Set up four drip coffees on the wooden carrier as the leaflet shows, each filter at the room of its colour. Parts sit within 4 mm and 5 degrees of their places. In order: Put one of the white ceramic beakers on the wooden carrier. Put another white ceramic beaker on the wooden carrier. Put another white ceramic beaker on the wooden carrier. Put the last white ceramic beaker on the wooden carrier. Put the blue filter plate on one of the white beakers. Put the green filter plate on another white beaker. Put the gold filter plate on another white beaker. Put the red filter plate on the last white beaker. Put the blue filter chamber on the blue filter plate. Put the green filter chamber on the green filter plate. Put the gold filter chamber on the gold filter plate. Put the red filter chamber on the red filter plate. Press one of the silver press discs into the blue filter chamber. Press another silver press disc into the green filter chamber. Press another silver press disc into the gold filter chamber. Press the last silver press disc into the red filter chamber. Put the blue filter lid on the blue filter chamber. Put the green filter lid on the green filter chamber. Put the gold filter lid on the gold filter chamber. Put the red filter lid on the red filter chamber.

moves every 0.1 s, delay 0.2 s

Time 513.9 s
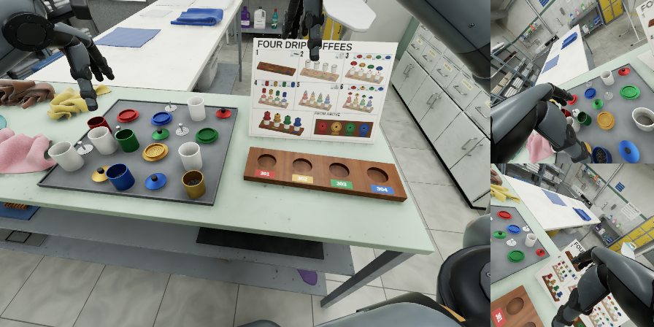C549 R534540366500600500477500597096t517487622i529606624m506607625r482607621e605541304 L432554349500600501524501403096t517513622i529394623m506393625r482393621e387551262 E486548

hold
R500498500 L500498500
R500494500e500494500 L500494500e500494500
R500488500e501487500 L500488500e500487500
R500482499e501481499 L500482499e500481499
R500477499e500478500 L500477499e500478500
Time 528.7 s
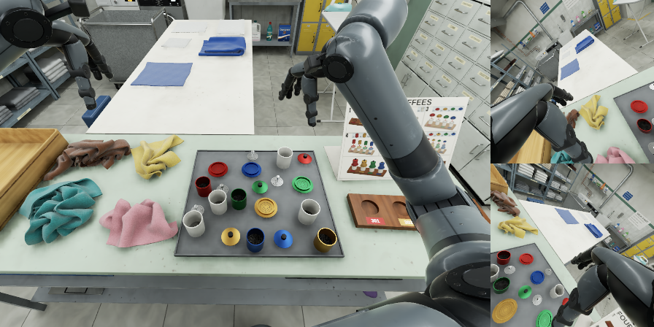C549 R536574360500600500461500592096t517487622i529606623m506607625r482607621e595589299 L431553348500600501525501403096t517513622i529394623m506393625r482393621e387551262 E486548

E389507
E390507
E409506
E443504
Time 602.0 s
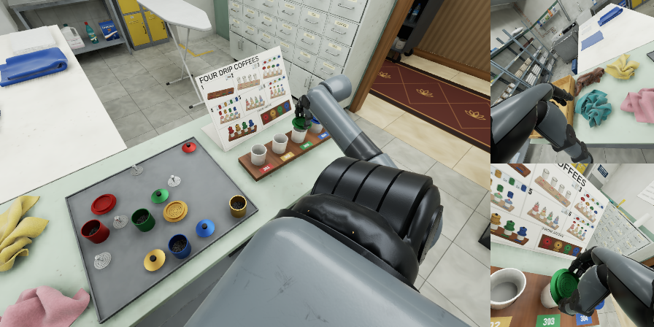C551 R560634414500600502483498599054t517512624i527582624m506581624r486542556e585598302 L359573195500600500589500455096t517513622i529394623m506393625r482393621e430579132 E448550

hold
R499505501
R499509502
R499509501
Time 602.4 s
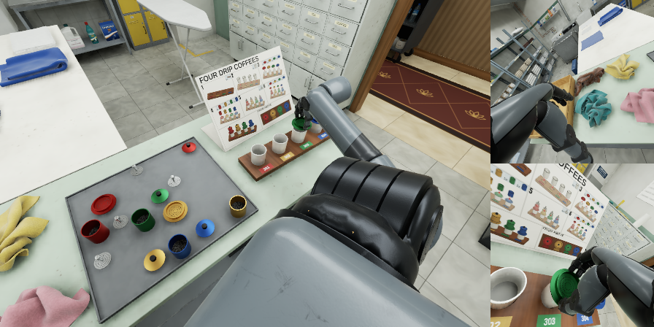C551 R560634414500600503483497599054t517512624i527582624m506581624r486542556e585598302 L359573195500600500589500455096t517513622i529394623m506393625r482393621e430579132 E448550

R500506501
R500505500
R500505500
R500504500
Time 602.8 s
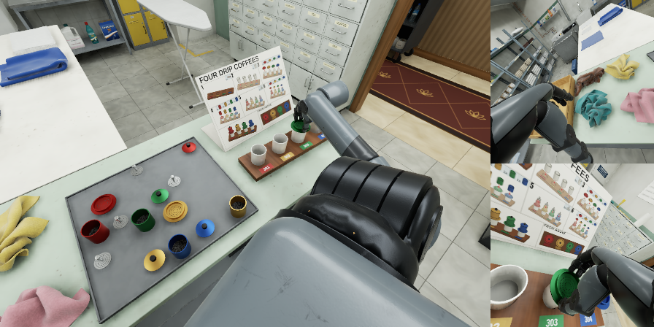C551 R560638414500600502483498599054t517512624i527582624m506581624r486542556e584599302 L359573195500600500589500455096t517513622i529394623m506393625r482393621e430579131 E448550

R500503500
hold
R500502500
hold
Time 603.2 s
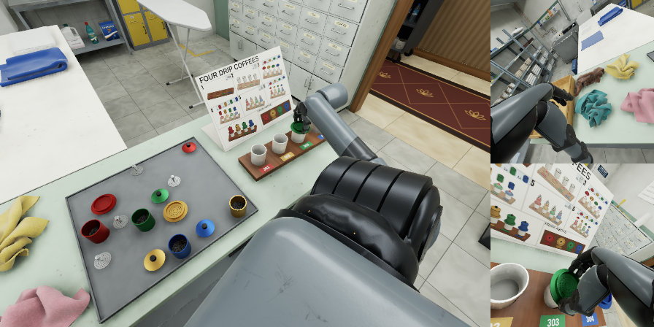C551 R560639414500600503483497599053t517512624i527582624m506581624r486542556e584600302 L359573195500600500589500455096t517513622i529394623m506393625r482393621e430579132 E448550

hold
R500500500t500506500i500497500m500497500
R500499500t500499500i500499500m500499500
Ri500501500m500501500
Rt500499500i500502500m500502500
Rt500499500i500503500m500503500
Rt500498500i500503500m500503500
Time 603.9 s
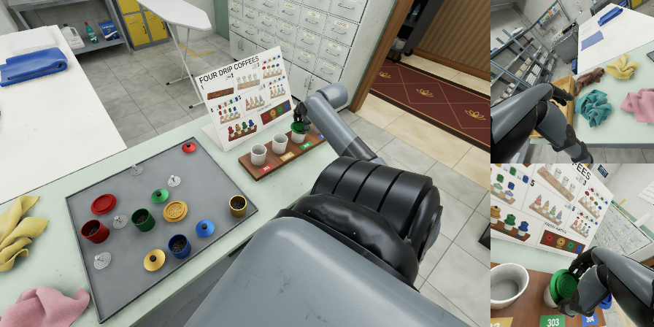C551 R560639414500600502483498599056t517510624i527582624m506582624r486542556e584600302 L359573195500600500589500455096t517513622i529394623m506393625r482393621e430579131 E448550

R500499500t501500500i500499500m500500499
R500494500t500501500i500499500m500499500
R499488499t500501500r500499503
R494482495500499500500r500498506
R488479491500498500500r500498508
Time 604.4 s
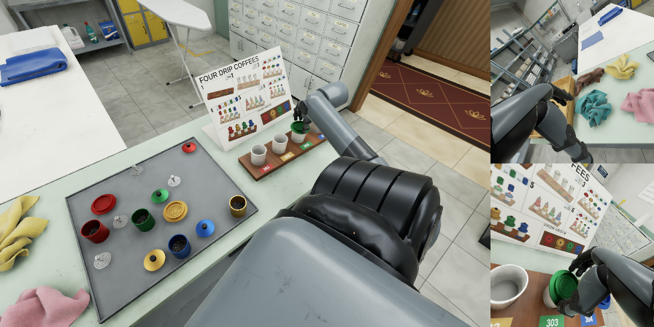C551 R560637414500600503483497599058t517509624i527584625m506584624r487542556e584599302 L359573195500600500589500455096t517513622i529394623m506393625r482393621e430579131 E448550

R478482484500496500500
R468489476499494500500r500500504
R461495471499491500500r500500503
R458498469500489500500
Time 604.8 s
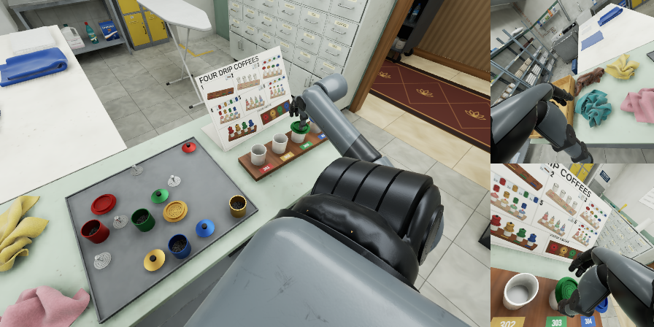C551 R552630409500600503478497598058t517509624i527584625m506583624r487540564e586599300 L359573195500600500589500455096t517513622i529394623m506393625r482393621e430579131 E448550

R457500468500487500500
R456501468500486500500
R456503468499486500500e502500494
R456504468499485501500
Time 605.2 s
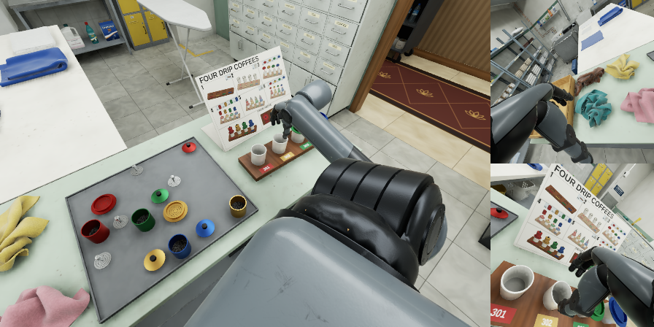C551 R534629395500600503462497592058t517509624i527584625m506583624r487540567e586601295 L359573195500600500589500455096t517513622i529394623m506393625r482393621e430579132 E448550

R456503468500484501500
R456504468500484500500
R456505468499484500500
R456505468499483501500
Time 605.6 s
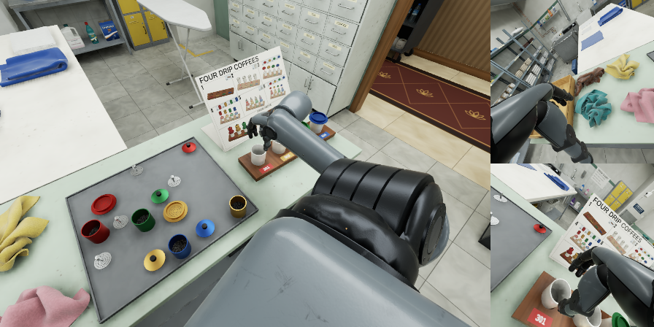C551 R514631380499600502442498581058t517509624i527584625m506583624r487540567e586601292 L359573195500600500589500455096t517513622i529394623m506393625r482393621e430579131 E448550

R456506468500483501500
R457506468500484501500
R457506468500484500500
R457507469500484500500
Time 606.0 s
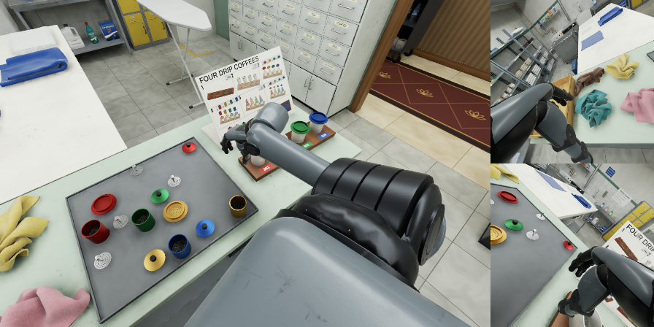C551 R495634366499600502423498564058t517509624i527584625m506583624r487540567e584602295 L359573195500600500589500455096t517513622i529394623m506393625r482393621e430579131 E448550

R456508469499485501500
R456508468499486501500
R457509468500487500500
R457510468500488500500
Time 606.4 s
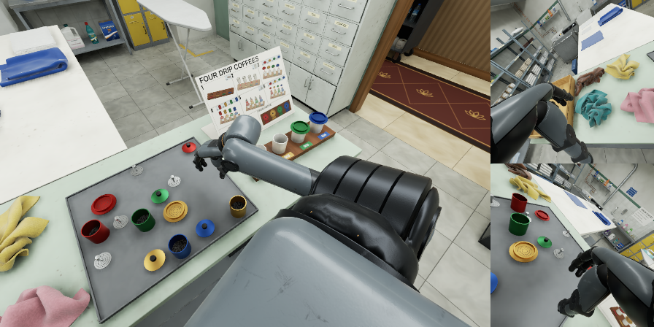C551 R476637352498600501411498545058t517509624i527584625m506583624r487540567e578605301 L359573195500600500589500455096t517513622i529394623m506393625r482393621e430579132 E448550

R457510468499489501500
R458511469499490501500
R465513475500493501500
R475513481500495501500
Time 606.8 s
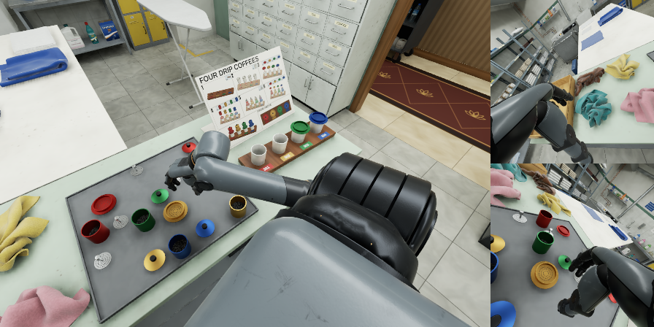C551 R457642338498600500404498528058t517509624i527584625m506583624r487540567e567609307 L359573195500600500589500455096t517513622i529394623m506393625r482393621e430579132 E448550

R487512489
R496510496
R500506500
hold
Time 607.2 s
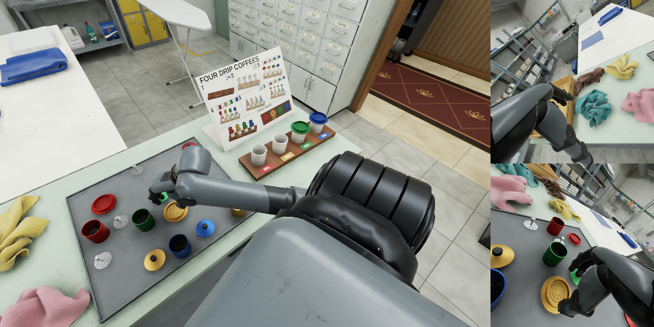C551 R448647331498600500402498522058t517509624i527584625m506583624r487540567e559613307 L359573195500600500589500455096t517513622i529394623m506393625r482393621e430579132 E448550

hold
hold
R501507500
R502515500
R501517499
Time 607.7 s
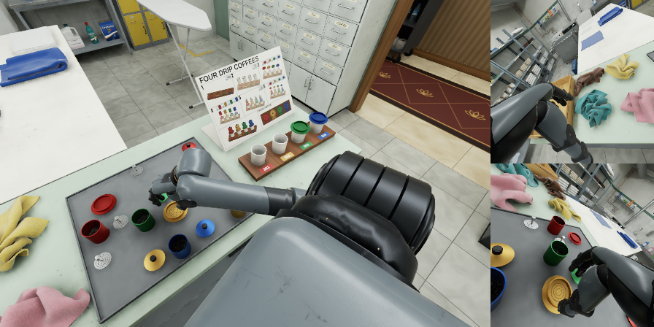C551 R448648331498600500402498522058t517509624i527584625m506583624r487540567e559613307 L359573195500600500589500455096t517513622i529394623m506393625r482393621e430579132 E448550

R500516499
R500513500
R500510500
R500507500
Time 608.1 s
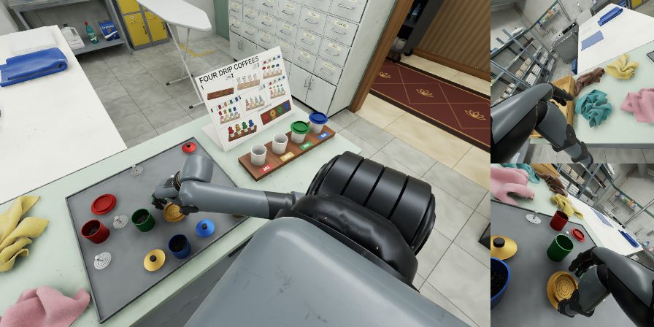C551 R448655331498600500402498522058t517509624i527584625m506583624r487540567e559614305 L359573195500600500589500455096t517513622i529394623m506393625r482393621e430579132 E448550

R500504500
Rt500501500m500501501
hold
Rt500503500i500497500m500498500
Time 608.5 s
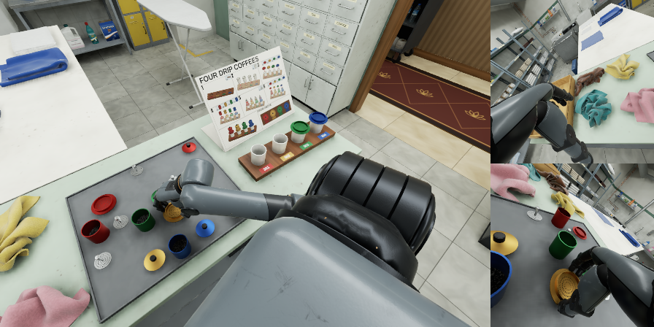C551 R448658331497600500402497522058t517509624i527584625m506583624r487540567e559614305 L359573195500600500589500455096t517513622i529394623m506393625r482393621e430579132 E448550

Rt500505500i499495500m500495500
Ri499495500
Rt501500500i500501500m500495500
Rt501503500i500499500m500499500
Rt501508500i500497500m500498500r500501498
Rt501513499i500494500m500496499r500500497
Rt501513499
Rt501513499i499493499m500494499r500500497
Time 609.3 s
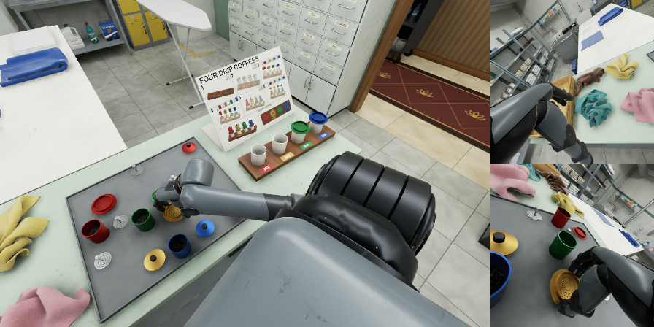C551 R448658331497600501402497522055t517510624i527582625m506581624r487540566e559614305 L359573195500600500589500455096t517513622i529394623m506393625r482393621e430579132 E448550

Rr500500497
Rr500500497
hold
Rt501513499r500500497
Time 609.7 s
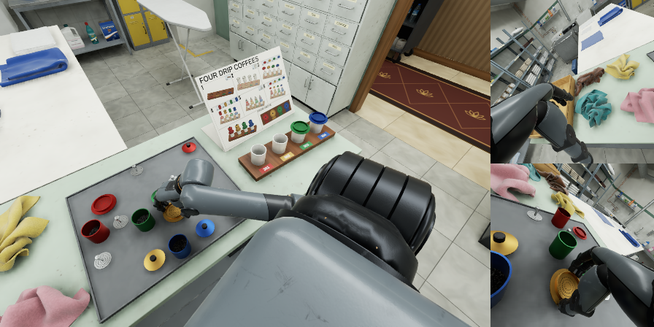C551 R448658331497600501402497522053t516511623i527581624m506580624r487540561e559614305 L359573195500600500589500455096t517513622i529394623m506393625r482393621e430579132 E448550

R501502500
R501499500
R502494501r500501498
R506488505500501500500
R512484510500502500500
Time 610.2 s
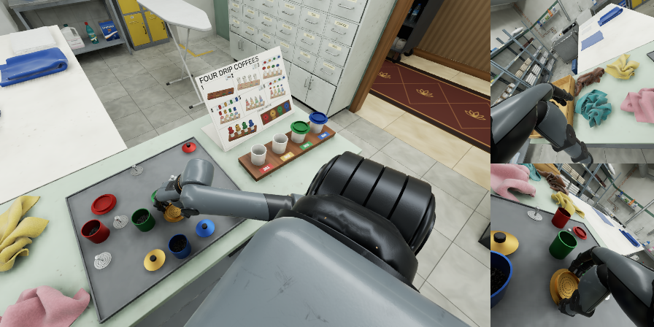C551 R449657331498600500402498522053t516511624i527581624m506580624r487540559e560614304 L359573195500600500589500455096t517513622i529394623m506393625r482393621e430579132 E448550

R522482516500504500500r500501499
R530481521500507500500
R535480526500509500500
R539479530500511500500e525490493
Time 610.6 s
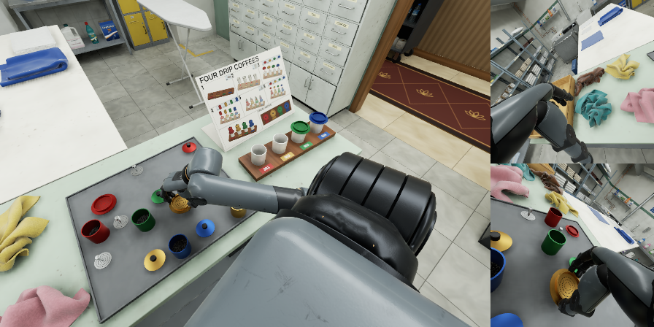C551 R456650336498600501404498527053t516511624i527581624m506580624r487542557e564611306 L359573195500600500589500455096t517513622i529394623m506393625r482393621e430579132 E448550

R541480531500513499500e523490490
R542481530500514499500
R542482531500515500500
R542484531500517500500
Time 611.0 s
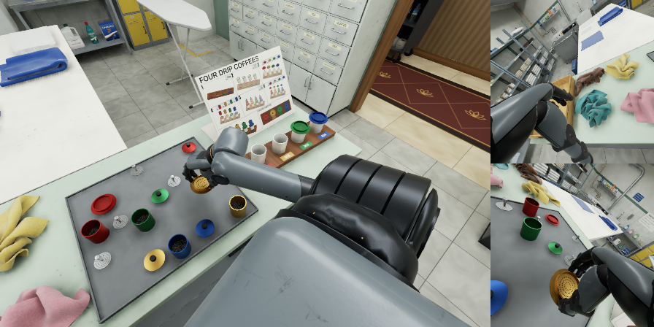C551 R473641349498600501410498543053t516511624i527581624m506580624r487542557e575607302 L359573195500600500589500455096t517513622i529394623m506393625r482393621e430579131 E448550

R542486532500517499500
R543487532500517499500
R543488532500518499500
R543490532500518499500
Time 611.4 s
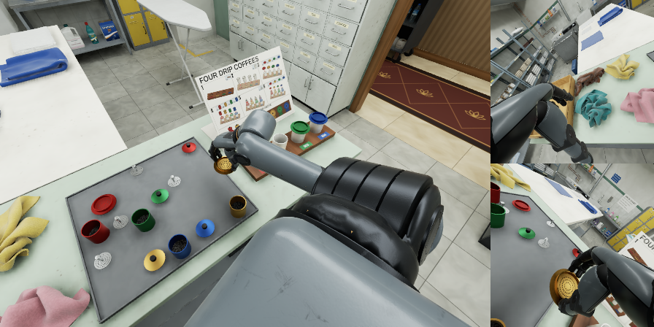C551 R491634363498600501423498564053t516511624i527581624m506580624r487542557e583603297 L359573195500600500589500455096t517513622i529394623m506393625r482393621e430579132 E448550

R543492532500517500500
R544493532500517500500
R544494532500516499500
R543496533500515499500
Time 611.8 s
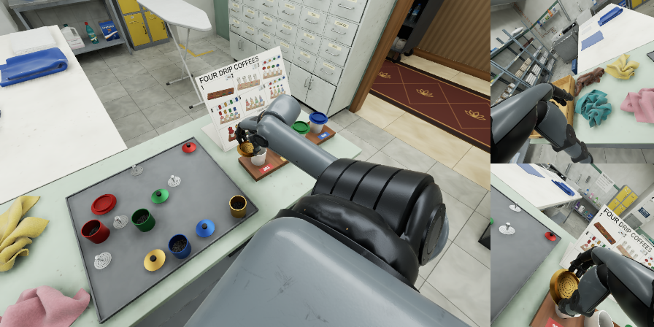C551 R510630377498600501443498582053t516511624i527581624m506580624r487542557e586601294 L359573195500600500589500455096t517513622i529394623m506393625r482393621e430579132 E448550

R543498533500513499500
R542499531501511500500
R536503526501509500500
R527507520500506499500
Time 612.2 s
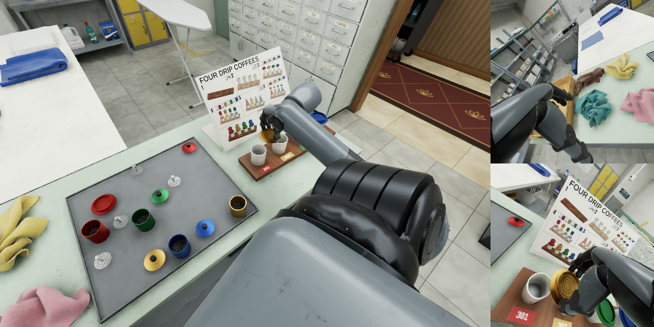C551 R529628391499600501462498592053t516511624i527581624m506580624r487542557e587600294 L359573195500600500589500455096t517513622i529394623m506393625r482393621e430579132 E448550

R514511511500503499500
R504514503
R500512500
R499507499
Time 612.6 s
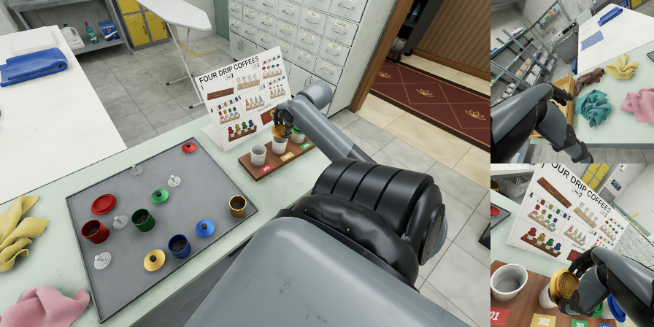C551 R539632399499600501469498595053t516511624i527581624m506580624r487542557e586600296 L359573195500600500589500455096t517513622i529394623m506393625r482393621e430579131 E448550

R499503500501500500500
R500502500
hold
hold
